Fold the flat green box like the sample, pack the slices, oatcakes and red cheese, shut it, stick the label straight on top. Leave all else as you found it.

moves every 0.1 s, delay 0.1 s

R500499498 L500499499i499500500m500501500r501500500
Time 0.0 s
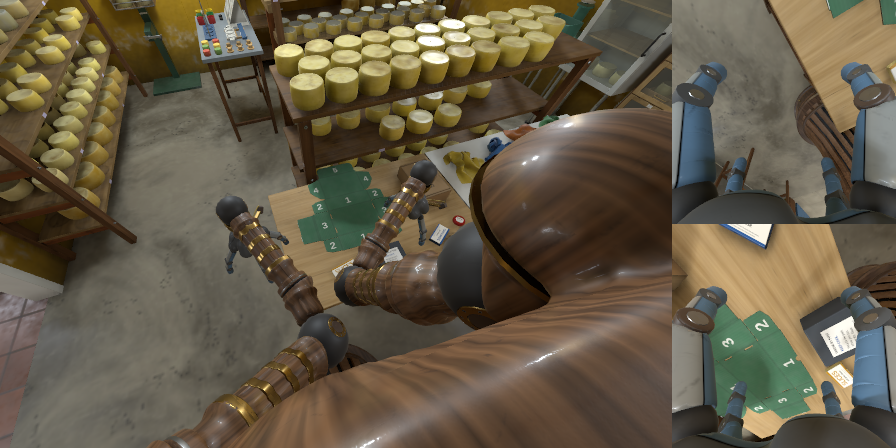C557 R570710388500600500415500447195t500390679i609500679m500609679r391500679e512663305 L429705350500600500585500553195t500610679i610500679m500390679r390500679e493641268

R500499498t500506500i494500500m500494500r506500500 Lt500494500i494500500m500506500r506500500
Rt500512500i489500500m500489500r511500500 Lt500488500i488500500m500512500r512500500
Rt500511500i489500500m500489500r511500500 Lt500489500i488500500m500512500r512500500
Rt500509500i489500500m500489500r511500500 Lt500491500i489500500m500511500r511500500
Rt500506500i489500500m500489500r511500500 Lt500494500i489500500m500511500r511500500
Rt500505500i489500500m500489500r511500500 Lt500495500i489500500m500511500r511500500
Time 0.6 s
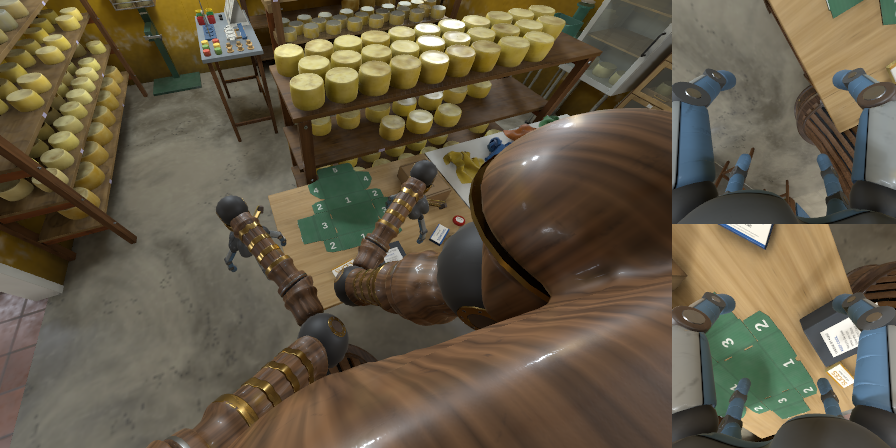C557 R570710388500600500415500448174t500403679i597500679m500597679r403500679e513663305 L429705350500600500585500553173t500597679i596500679m500404679r404500679e493641268

Rt500505500i489500500m500489500r511500500 Lt500495500i489500500m500511500r511500500
Rt500507500i489500500m500489500r511500500 Lt500493500i489500500m500511500r511500500
Rt500508500i489500500m500489500r511500500 Lt500492500i489500500m500511500r511500500
Rt500508500i489500500m500489500r511500500 Lt500491500i489500500m500511500r512500500
Rt500508500i489500500m500489500r511500500 Lt500491500i488500500m500512500r512500500
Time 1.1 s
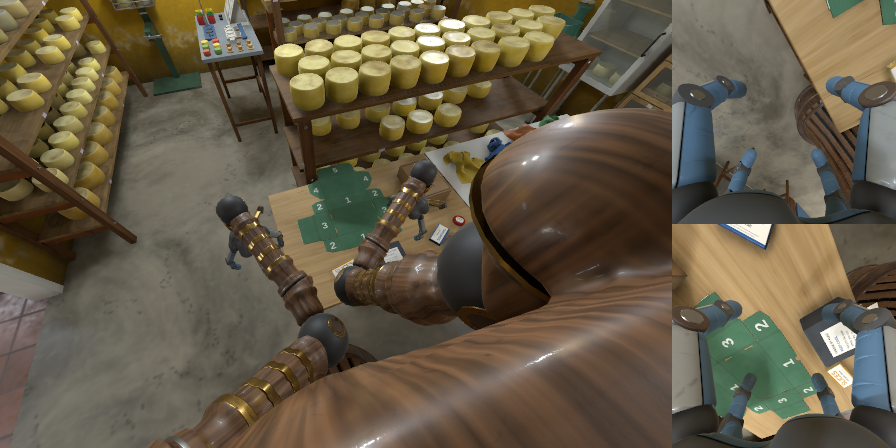C557 R570710388500600500415500448146t500414679i579500679m500579679r421500679e513663305 L429705350500600500585500553146t500587679i579500679m500421679r421500679e493641268

Rt500509500i489500500m500489500r511500500 Lt500491500i488500500m500512500r512500500
Rt500509500i488500500m500488500r512500500 Lt500491500i488500500m500512500r512500500
Rt500509500i488500500m500488500r512500500 Lt500491500i488500500m500512500r512500500
Rt500509500i488500500m500488500r512500500 Lt500490500i488500500m500512500r512500500
Rt500511500i487500500m500487500r513500500 Lt500488500i488500500m500512500r512500500
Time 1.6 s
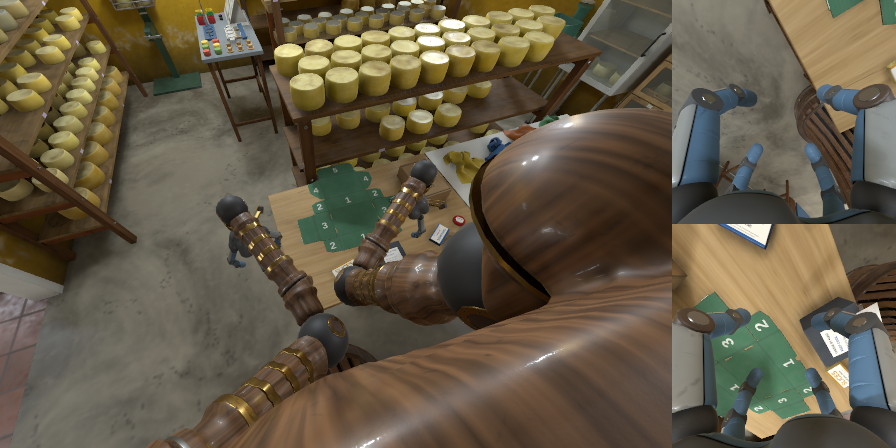C557 R570710388500600500415500448113t500429679i561500679m500561679r439500679e513663305 L429705350500600500585500553111t500571679i560500679m500440679r441500679e493641268

Rt500512500i487500500m500487500r513500500 Lt500488500i487500500m500513500r513500500
Rt500512500i487500500m500487500r513500500 Lt500488500i487500500m500513500r513500500
Rt500513500i487500500m500487500r513500500 Lt500487500i487500500m500513500r513500500
Rt500513499i487500499m500487499r513500499 Lt500487500i487500500m500513500r513500500
Rt500513499i487500499m500487499r513500499 Lt500487500i487500500m500513500r513500500
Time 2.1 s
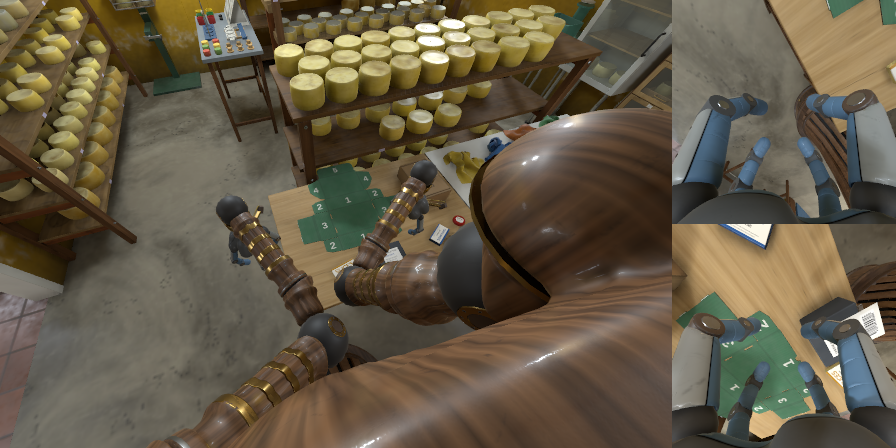C557 R570710388500600500415500448079t500445679i544500679m500544679r456500679e513663305 L429705350500600500585500553077t500554679i543500679m500457679r457500679e493641268

Rt500513500i487500500m500487500r513500500 Lt500487499i487500499m500513499r513500499
Rt500512500i488500500m500488500r512500500 Lt500487499i486500499m500514499r514500499
Rt500512500i488500500m500488500r512500500 Lt500487500i487500500m500513500r513500500
Rt500512500 Lt500489500i495500500m500505500r505500500
Rt500512500i494500500m500494500r506500500 Lt500488500i494500500m500506500r506500500
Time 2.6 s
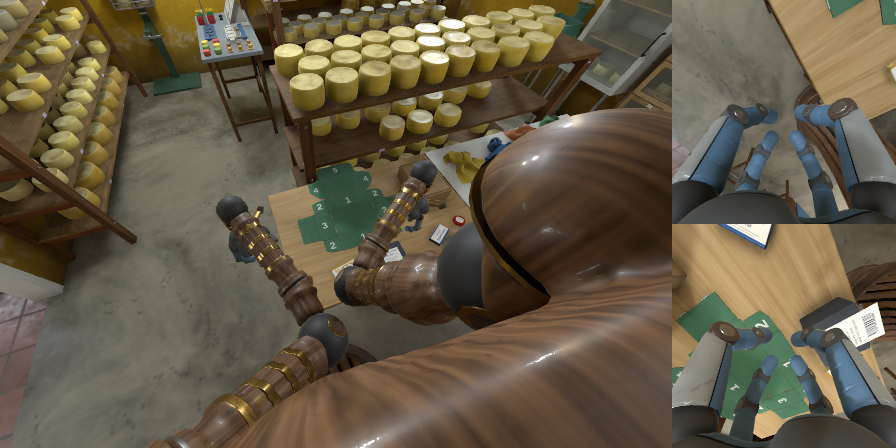C557 R570710388500600500415500448041t500465679i525500679m500525679r475500679e513663305 L429705350500600500585500553037t500533679i524500679m500476679r477500679e493641268

Rt500512500i495500500m500495500r505500500 Lt500493500i498500499m500502499r502500499
Rt500503498i493500497m500493497r507500497 Lt500494496i485500493m500515493r515500493
Rt500511494i479500489m500479489r521500489 Lt500498500i498500500m500502500r502500500
Rt500504500i499500500m500499500r501500500 Lt500498499i498500499m500502499r502500499
Rt500507498i492500496m500492496r508500496 Lt500490496i488500493m500512493r512500493
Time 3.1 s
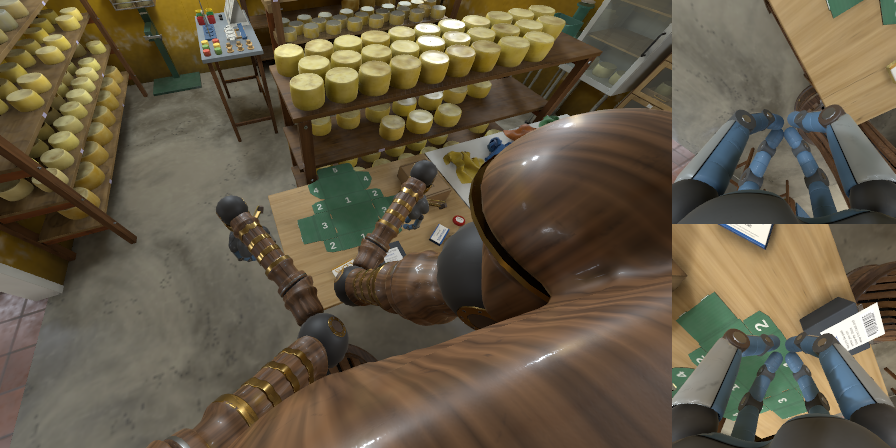C557 R570710388500600500415500448014t500480677i513500676m500513676r487500676e513663305 L429705350500600500585500553014t500520677i513500676m500487676r487500676e493641268

Rt500512493i482501488m500482488r518501488 Lt500500501i503500501m500497501r497500501
Rt500497502i504501502m500504502r496501502 Lt500501500i500500501m500500501r500500501
Rt500496503i508501504m500507503r492501504 Lt500501501i499499500m500501500r501499500
Lt500500501i504500502m500496502r496499502
Rt500499501m500504502 Lt500497499i496500498m500504498r504500498
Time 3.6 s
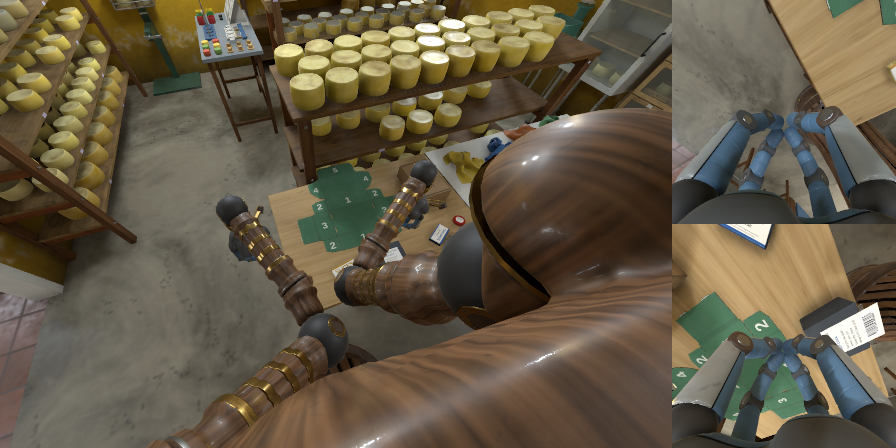C557 R570710388500600500415500448011t500483678i513499677m500514677r487499677e513663305 L429705350500600500585500553012t500518677i513500677m500487677r487500677e493641268

Lt500491495i487500492m500513492r513500492
Lt500500501i500499500m500501500r499500500
Lt500498500i496499498m500505498r504499498
Lt500502501i503499501m500498501r497499501
Lt500502502i506499503m500494503r494499503
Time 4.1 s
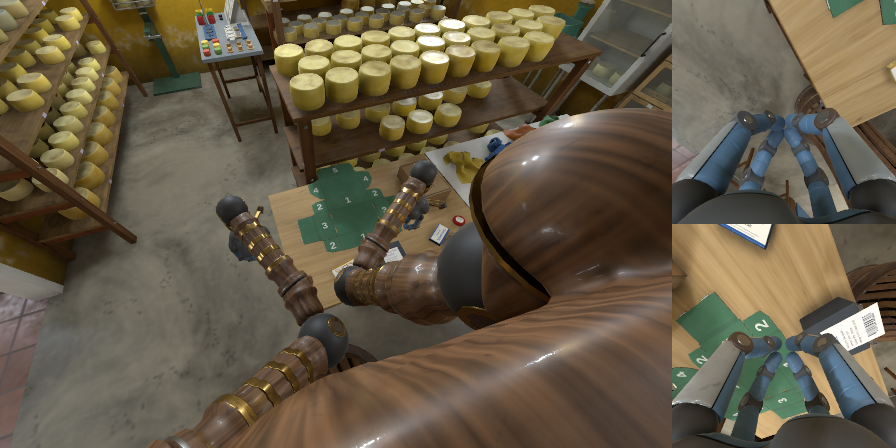C557 R570710388500600500415500448017t500482679i517500679m500518679r483500678e513663305 L429705350500600500585500553007t500515677i511501676m500488676r489501676e493641268

hold
L499499498m500496502
R499498498 L499499497i502500501
R499498497
L500499498
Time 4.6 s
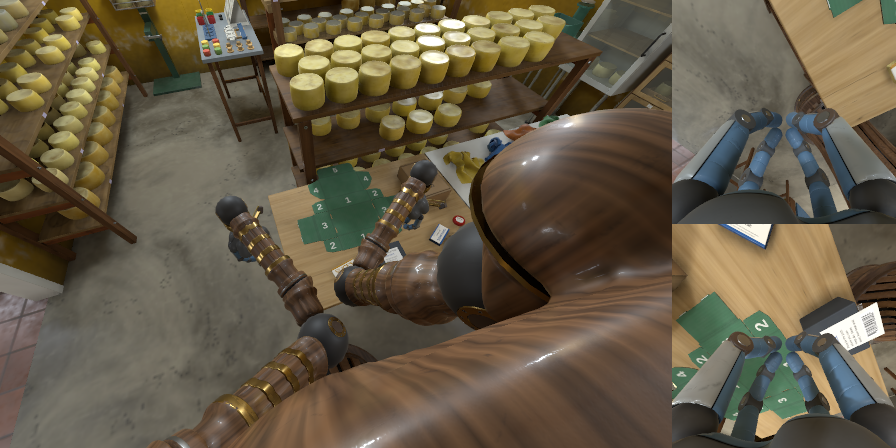C557 R570710388500600500415500448017t500482679i517500679m500518679r483500678e513663305 L429705350500600500585500553016t500518679i517500679m500483679r483500679e493641267

L500499498
hold
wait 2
L498498500
L497497501501500501500
L496496502501501501500
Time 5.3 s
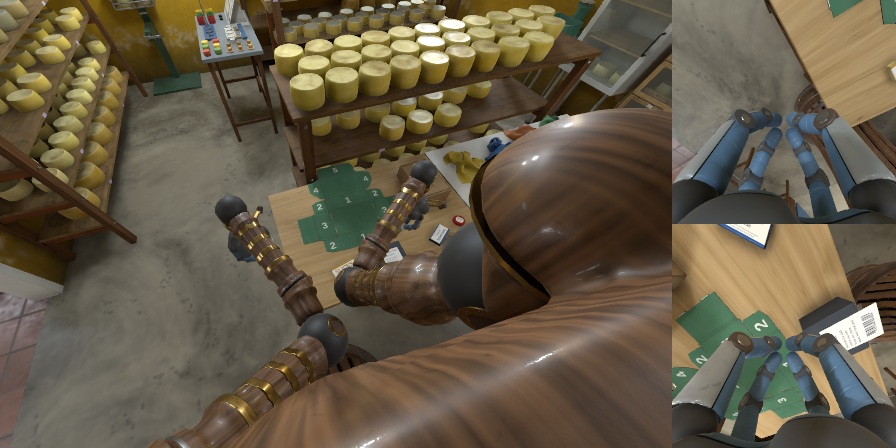C557 R570710388500600500415500448017t500482679i517500679m500518679r483500678e513663304 L429705350500600500585500553016t500518679i517500679m500483679r483500679e493641268

L495495502501501501500e494502502
L493494504501501502500e493503502
L492493505502501502500e493502503
L491491506502502502500e493502503
L490491506502502503500e492502503
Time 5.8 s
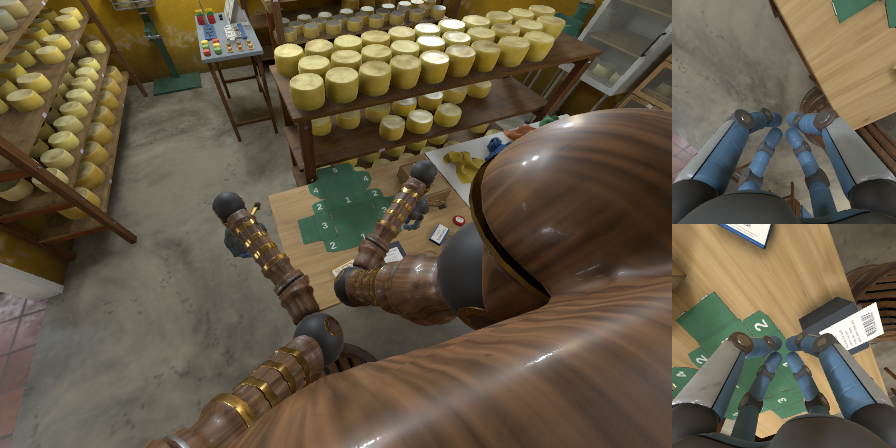C557 R570710388500600500415500448017t500482679i517500679m500518679r483500678e513663304 L425702353497600502586502551016t500518679i517500679m500483679r483500679e491642268

L490491506502502503500e491503503
L489489507502502503500e490503503
L488488508502503504500e489503504
L487488508502503505500e489503503
L487488508503503505500e488504503
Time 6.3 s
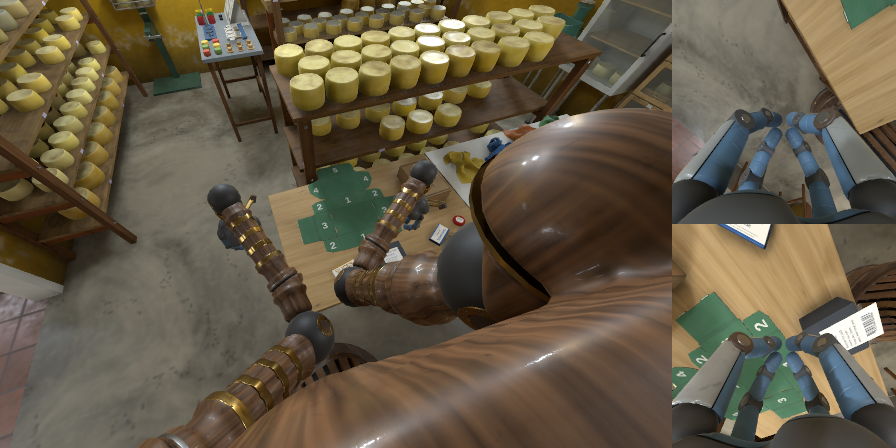C557 R570710388500600500415500448017t500482679i517500679m500518679r483500678e513663304 L419696358490599506588506547016t500518679i517500679m500483679r483500679e486644269

L487487508503503505500e487505503
L487486508502504505500e485505503
L487486509502504505500e485504503
L487487508502504505500e485505502
L488487508502505506500e484506501
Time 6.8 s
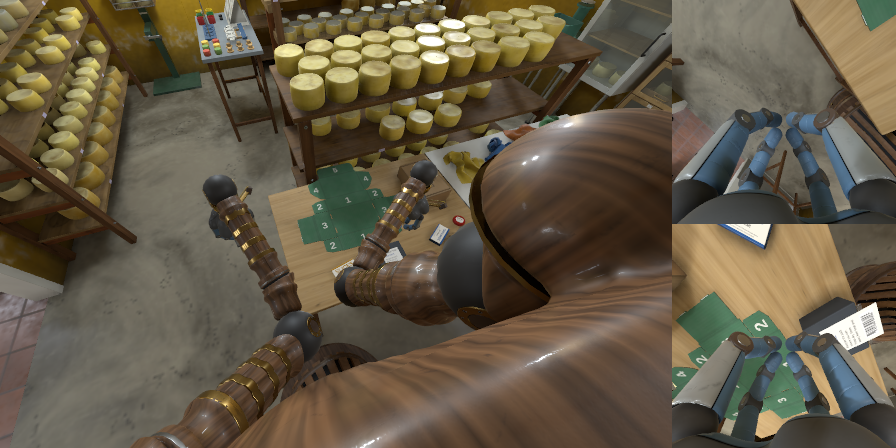C557 R570710388500600500415500448017t500482679i517500679m500518679r483500678e513663304 L411689364481598510590513541016t500518679i517500679m500483679r483500679e479647270

L489487508502505506500e484506500
L490488507502505506500e484506499
L491489506501506507500e483506499
L491490505501506507500e483506498
L493491505501506506500e483506498
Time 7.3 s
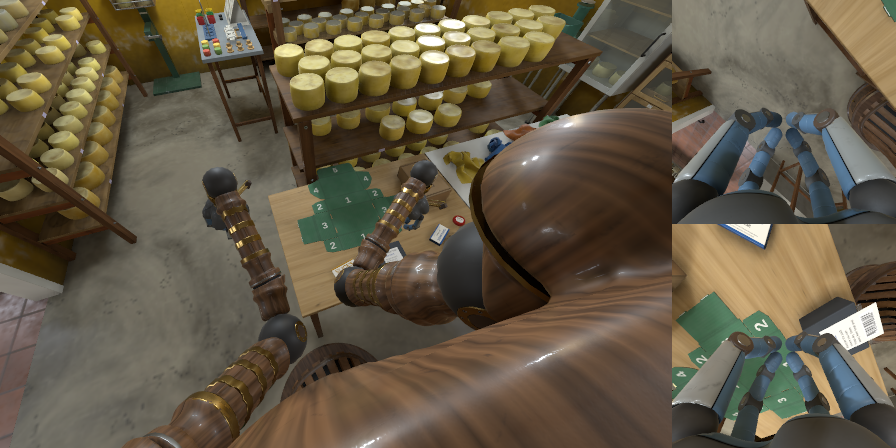C557 R570710388500600500415500448017t500482679i517500679m500518679r483500678e513663304 L406683369470594515592524532016t500518679i517500679m500483679r483500679e470651270

L494492504500507506500e482507497
L496494503499507507500e482507496
L497497502499507507500e483507495
L499499501499508506500e484507494
L501501500499508506500e483507492
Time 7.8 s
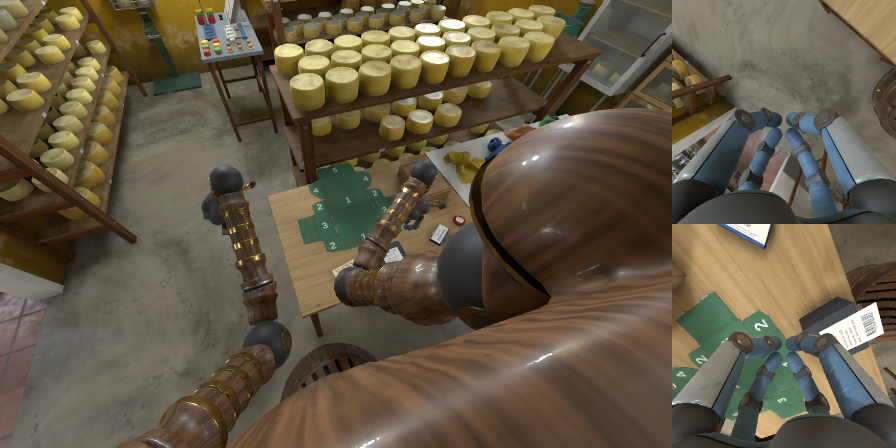C557 R570710388500600500415500448017t500482679i517500679m500518679r483500678e513663304 L403679371461590518591536519016t500518679i517500679m500483679r483500679e461655267

L502502499498508506500e484507492
L504506497497508506500e484507491
L506509495497508506500e485508490
L508511494496509505500e486508488
L510513492496509505500e486507488
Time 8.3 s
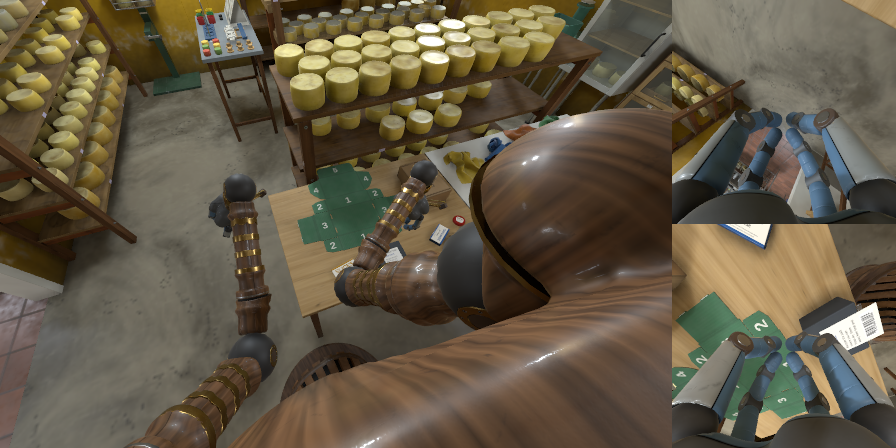C557 R571710388500600500415500448017t500482679i517500679m500518679r483500678e513663304 L405683371453586520588547502016t500518679i517500679m500483679r483500679e452659261

L512516490495509505500e487507486
L514519488494510504500e489507486
L516521487494510503500e490507485
L518522486495509503500e490507485
L519522486495510503500e491506485
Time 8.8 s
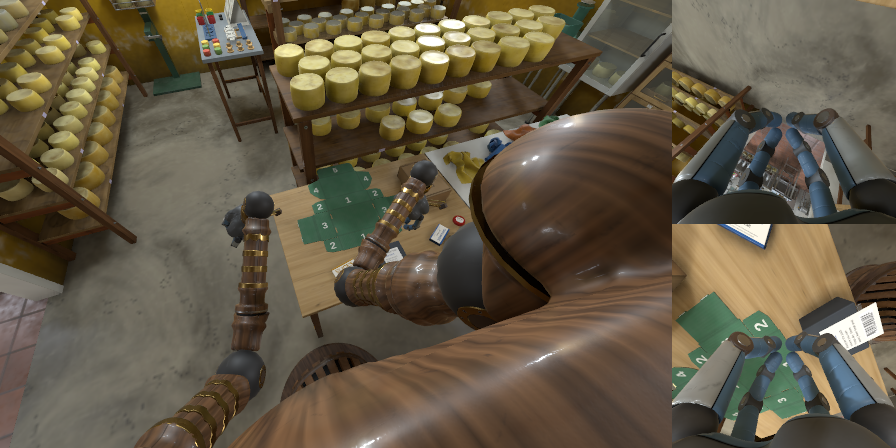C557 R571710388500600500415500448017t500482679i517500679m500518679r483500678e513663305 L413693365449584520582554481016t500518679i517500679m500483679r483500679e445664252

L520519488495511501500e492504488
L519514494495512500500e492502493
L518507501497512499500e491501499
L515500509499512499500e489499504
L511493515500513498500e487497508
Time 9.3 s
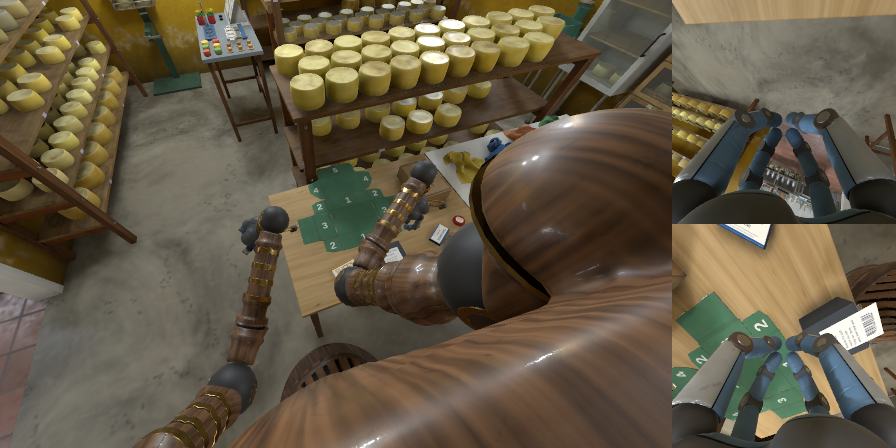C557 R570710388500600500415500448017t500482679i517500679m500518679r483500678e513663305 L424701363452584524574554460016t500518679i517500679m500483679r483500679e441666246

L506487519501513498500e485495512
L503482522502513498500e484494514
L500479524503513499500e482492515
L498479523503513499500e479492514
L495479521503513500500e478491513
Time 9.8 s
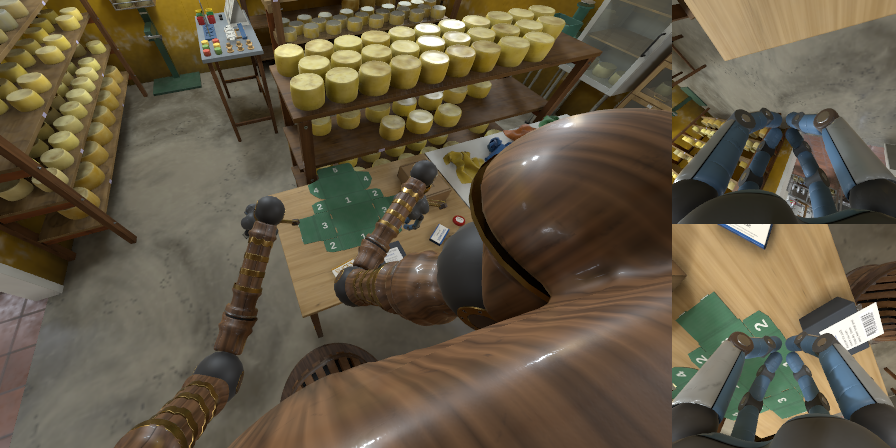C557 R570710388500600500415500448017t500482679i517500679m500518679r483500678e513663305 L427693376461584537563554444016t500518679i517500679m500483679r483500679e433664252

L494480519502512501500e477491512
L493481517502512501500e476491511
L491483514502513501500e475491508
L490484511501512502500e474491506
L490487508501512502500e474491505
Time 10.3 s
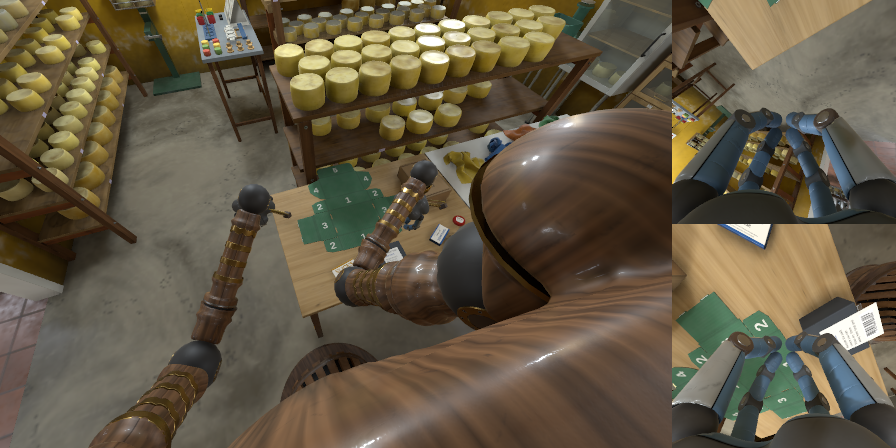C557 R571710388500600500415500448017t500482679i517500679m500518679r483500678e513663304 L424683387469582548546557432016t500518679i517500679m500483679r483500679e420659257

L489490507500512502500e473491503
L488492505500511503500e473490502
L488494502499511503500e474490500
L487496499499510503500e474490499
L486498497499510503500e473490497
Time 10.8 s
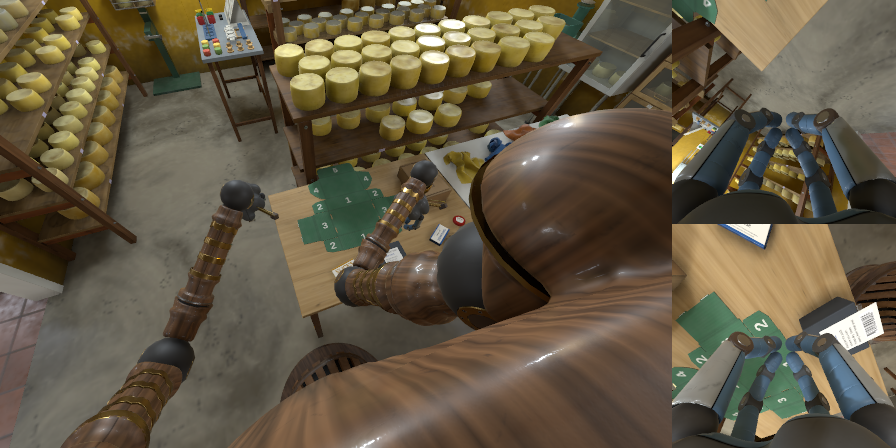C557 R571710388500600500415500448017t500482679i517500679m500518679r483500678e513663305 L418679390475581553527559424016t500518679i517500679m500483679r483500679e406655258

L485501495498510503500e474490496
L484502493497509503500e475490495
L485504492497509503500e475490494
L485506490497508503500e476490493
L485508488496508502500e477490492
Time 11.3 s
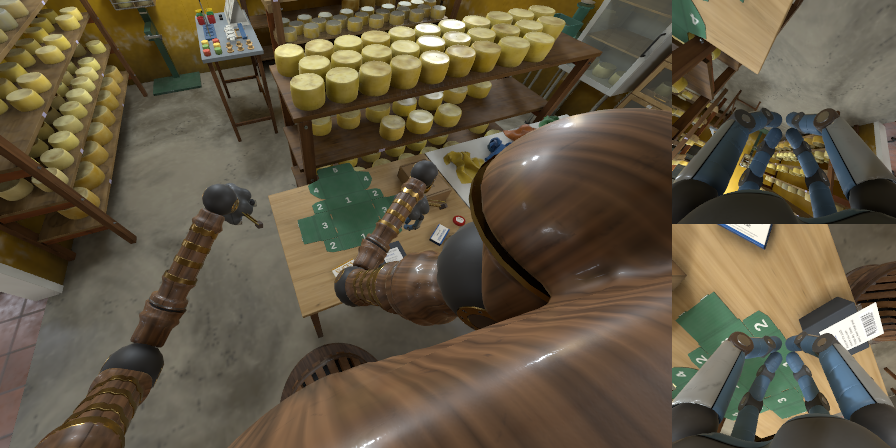C557 R571710388500600500415500448017t500482679i517500679m500518679r483500678e513663305 L409681387479582554508556418016t500518679i517500679m500483679r483500679e390649254

L484508487496508502500e478490491
L484509486496507502500e479490490
L485511484496507502500e480491490
R500499499 L485511483496506502500e481491490
L485511483496506501500e482491490
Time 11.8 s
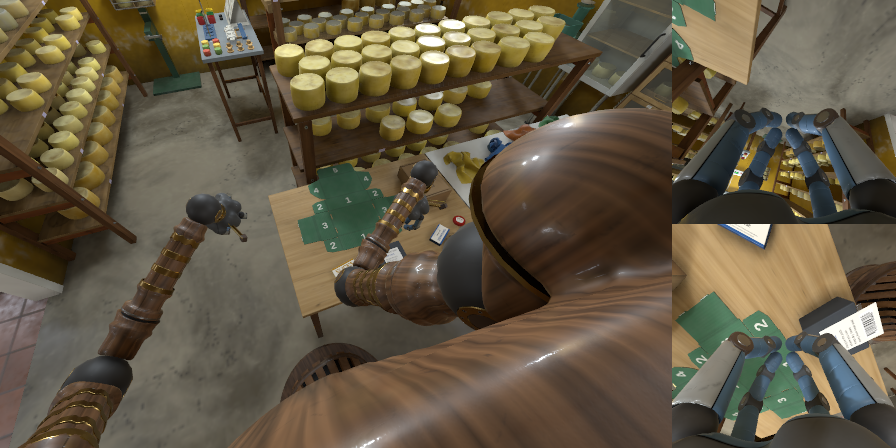C557 R571710388500600500415500448017t500482679i517500679m500518679r483500678e513663305 L402687380483584551495551414016t500518679i517500679m500483679r483500679e381645248

L486512483495506501500e483491490
L487512482495505501500e485491490
L488512481496504501500e486492490
L488511481496504501500e486492489
L488511482496504500500e488493490
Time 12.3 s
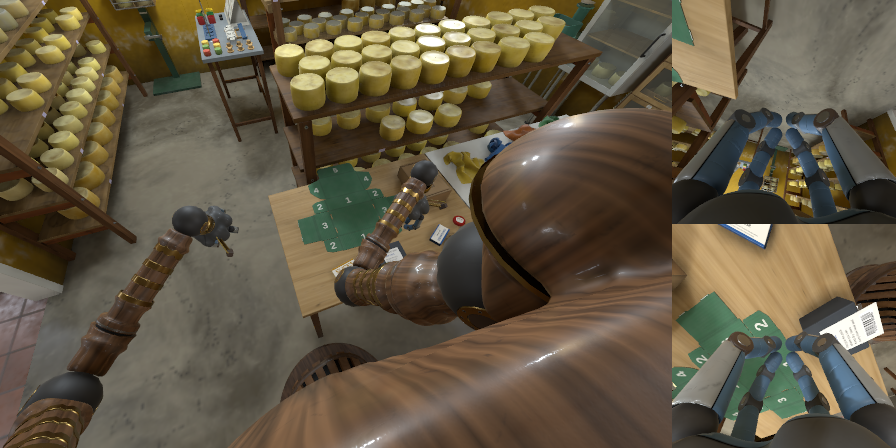C557 R571710388500600500415500448017t500482679i517500679m500518679r483500678e513663305 L394694371485588546485544411016t500518679i517500679m500483679r483500679e372641241

L489511483496504500500e489493491
L490511483496503500500e490494492
L491510483496503500500e491494492
L492509484497502500500e492494493
L493508485497502500500e493495494
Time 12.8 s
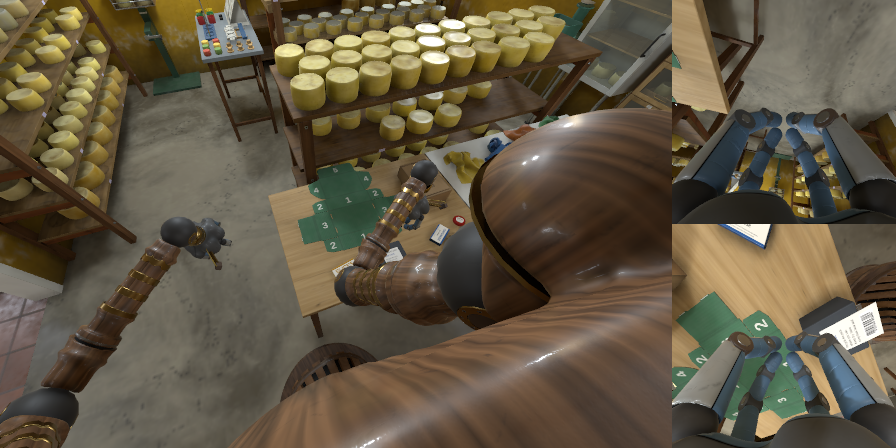C557 R571710388500600500415500448017t500482679i517500679m500518679r483500678e514663305 L389700362488590541479538410016t500518679i517500679m500483679r483500679e366638234

L493507487497502500500e494496495
L495506488497502500500e495496496
L495505489e496496496
L496504491498501500500
L497503492
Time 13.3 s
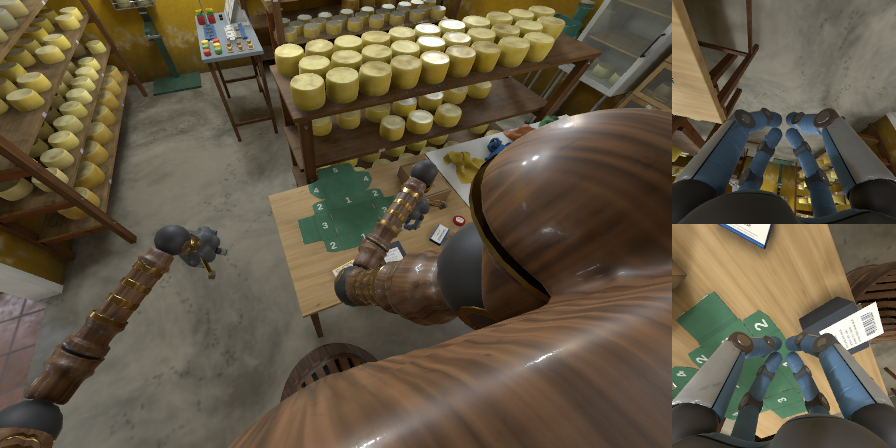C557 R571710388500600500415500448017t500482679i517500679m500518679r483500678e514663305 L385705355488592537476534409016t500518679i517500679m500483679r483500679e363636230

L498502494499501500500
L499502496
L500501497
hold
hold
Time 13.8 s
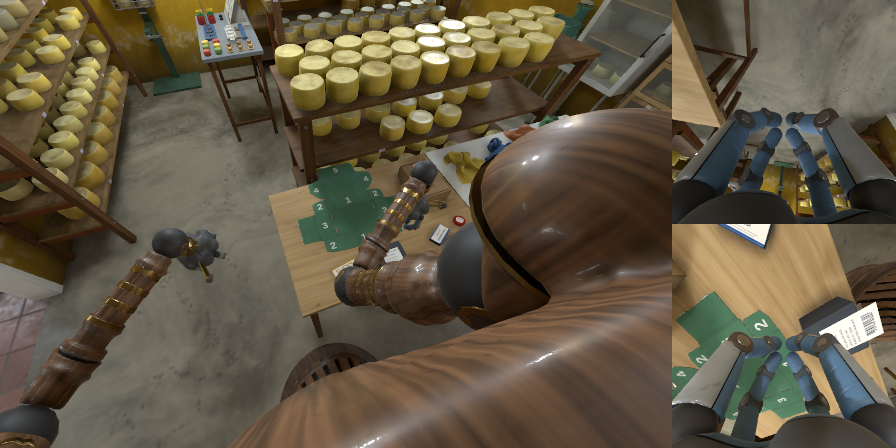C557 R571710388500600500415500448017t500482679i517500679m500518679r483500678e514663305 L384706353489593536475533409016t500518679i517500679m500483679r483500679e362636228

hold
hold
hold
L501499500
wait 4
R499499500
R498498501
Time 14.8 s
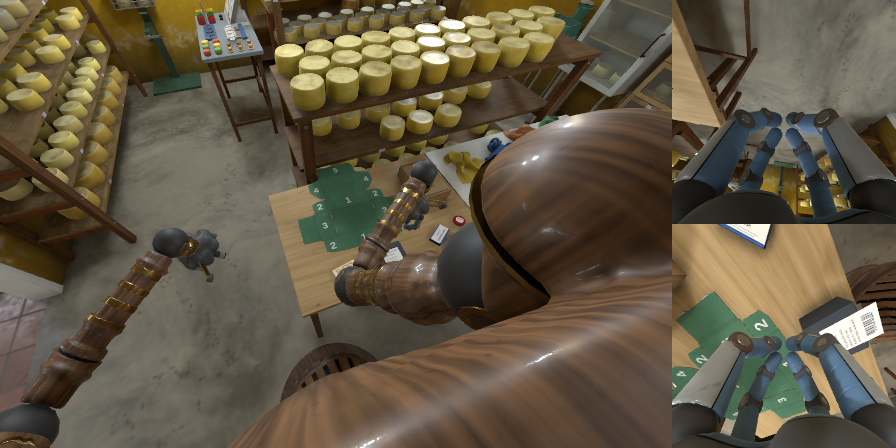C557 R571710388500600500415500448017t500482679i517500679m500518679r483500678e514663305 L385706354489593536475532409016t500518679i517500679m500483679r483500679e362636228

R497498503501499500500
R496498504502499501500
R494497506e502500502
R493496507501499501500e503501502
R492496508502498501500e502500502
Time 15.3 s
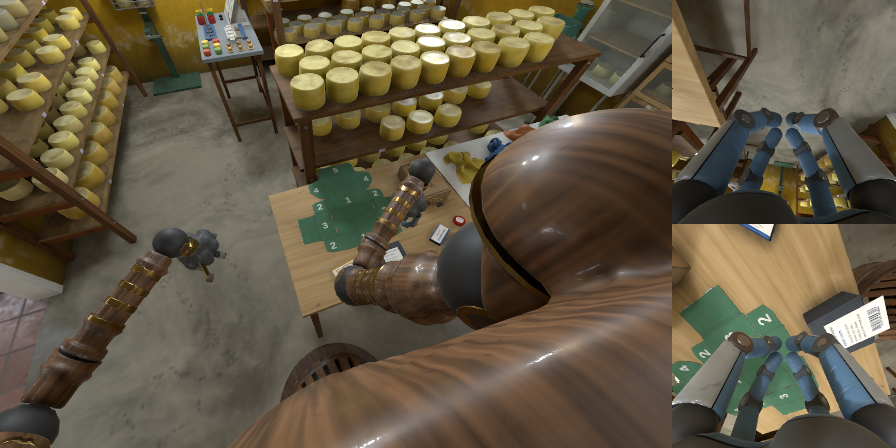C557 R568709391499600501415500447017t500482679i517500679m500518679r483500679e514663305 L385706354489593536475533409016t500518679i517500679m500483679r483500679e362636228

R490495509503498502500e500499502
R488495510502498502500e501499503
R486494512502498502500e501499503
R485494512503498502500e501500503
R484494512503498502500e501500503
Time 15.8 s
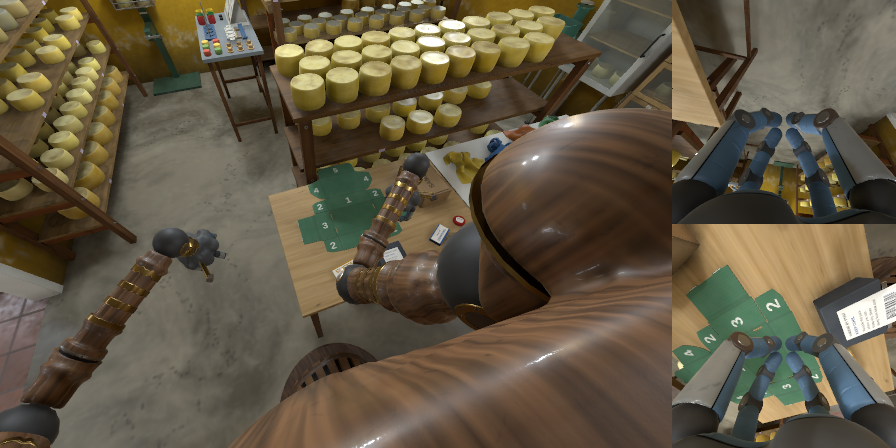C557 R562706398496600505418500443017t500482679i517500679m500518679r483500679e515663306 L385706354489593536475533409016t500518679i517500679m500483679r483500679e362636228

R482493513503497502500e502500503
R480492513503497503500e502499503
R478492513503497503500e502499504
R477492513503496503500e502499504
R476492512503496503500e503500504
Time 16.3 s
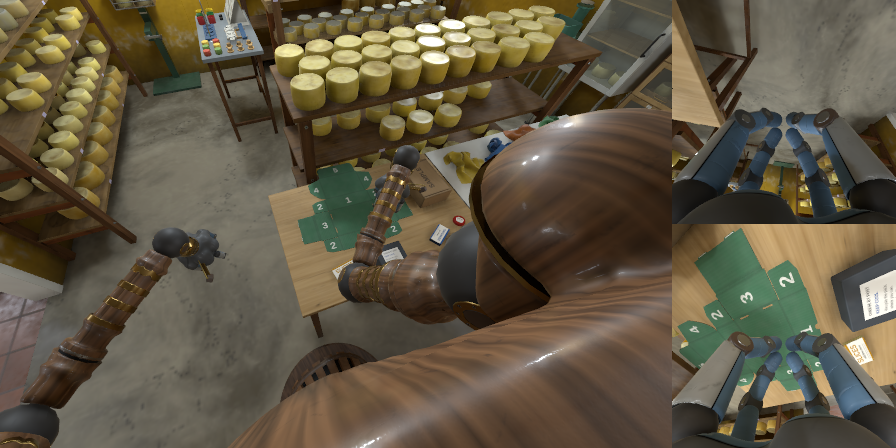C557 R550702406492599510421499439017t500482679i517500679m500518679r483500679e516663307 L385706354489593536475533409016t500518679i517500679m500483679r483500679e362636228

R473492511503496504500e503500503
R471492511502496504500e503499503
R470492510502495504500e503499504
R469493508502495504500e503500503
R467493506502495504500e503500503
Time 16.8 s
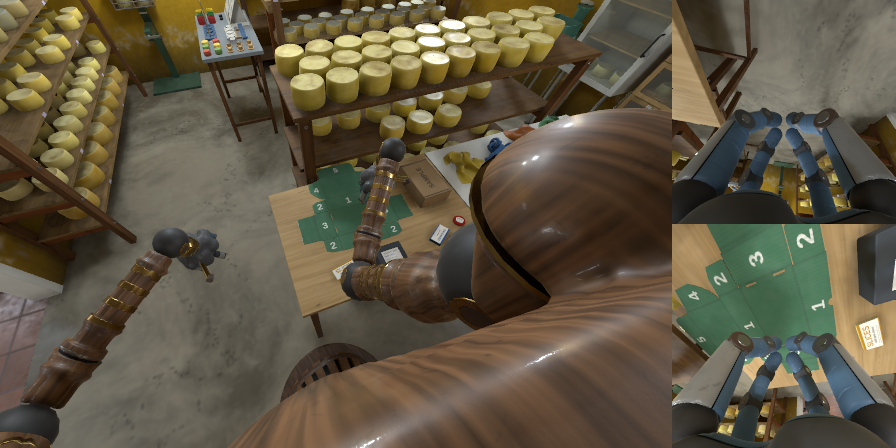C557 R534698412484598512427497432017t500482679i517500679m500518679r483500679e518663309 L385706353489593536475532409016t500518679i517500679m500483679r483500679e362636228

R465493505501495504500e503499503
R464493503500494505500e503499504
R463494500500494505500e503500503
R462495498500494505500e503501502
R461496495499494505500e503500503
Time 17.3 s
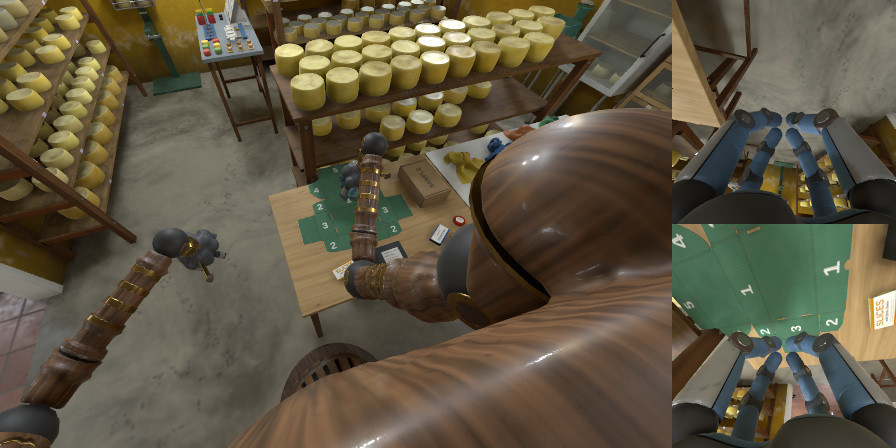C557 R513695415476597511435492425017t500482679i517500679m500518679r483500679e520663310 L385706353489593536475532409016t500518679i517500679m500483679r483500679e362636228

R461496493499494504500e503499503
R461495492499493504500e503499504
R461494492498493504500e502499506
R462493492498494504500e501498507
R463491493499495503500e501497507
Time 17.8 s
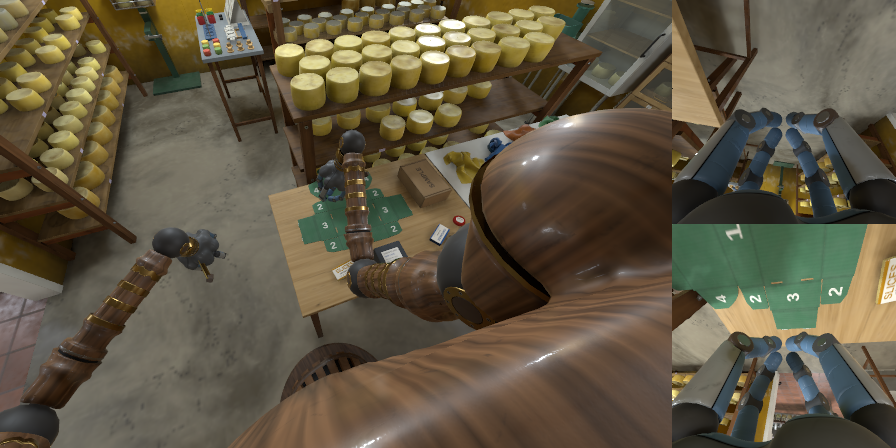C557 R491692411469595504445486417017t500482679i517500679m500518679r483500679e522663311 L385706353489593536475533409016t500518679i517500679m500483679r483500679e362636228

R464488494500495503500e500496509
R465486495501495503500e499495511
R467484497501495502500e499494514
R470482499502495501500e500493516
R471482500502495501500e500493517
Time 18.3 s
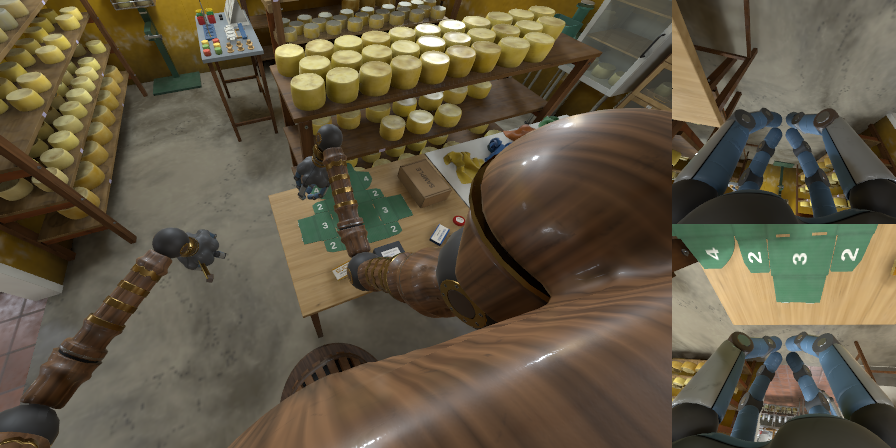C557 R471686409466594502454485412017t500482679i517500679m500518679r483500679e523662315 L385706353489593536475533409016t500518679i517500679m500483679r483500679e362636228

R473482499502496500500e500492517
R475483498502496500500e501492516
R476484497503496500500e502492517
R478487496503496499500e504492517
R480489495502496498500e504491517
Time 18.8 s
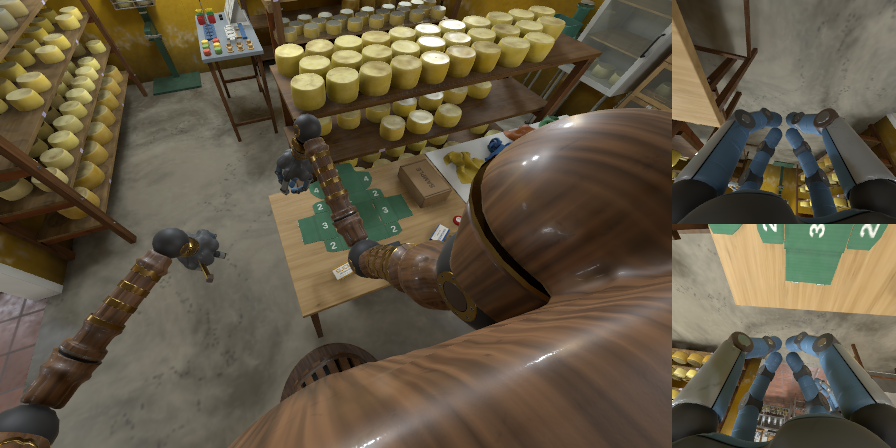C557 R456677408467594504461490408017t500482679i517500679m500518679r483500679e524658323 L385706353489593536475533409016t500518679i517500679m500483679r483500679e362636228

R483491495502497497500e505491517
R485493495502497497500e506491517 L501499499
R488495495502496497500e507491517
R491496495502496496500e508491517
R494498495502497496500e510490518
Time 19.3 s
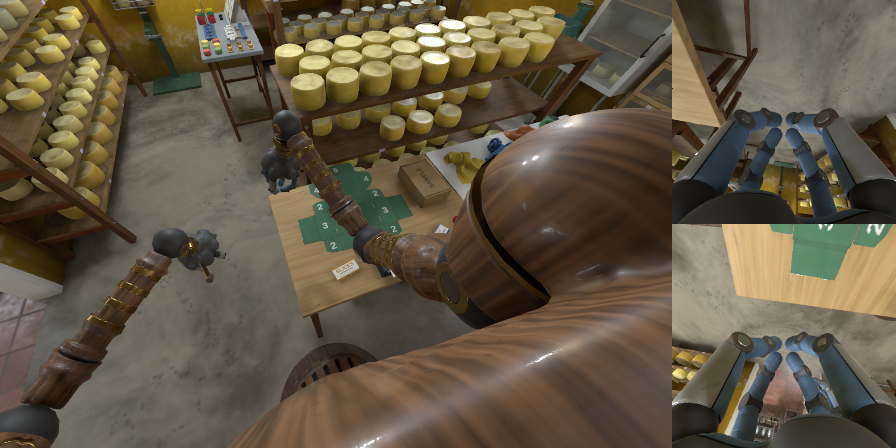C557 R447673406473596506467497406017t500482679i517500679m500518679r483500679e527654332 L385706353489593536475533409016t500518679i517500679m500483679r483500679e362636228

R497501496503498495500e511490517
R500504496503498494500e512490517
R503506497502498494500e512489517
R506508497502498494500e513489516
R509511496502498493500e514489516
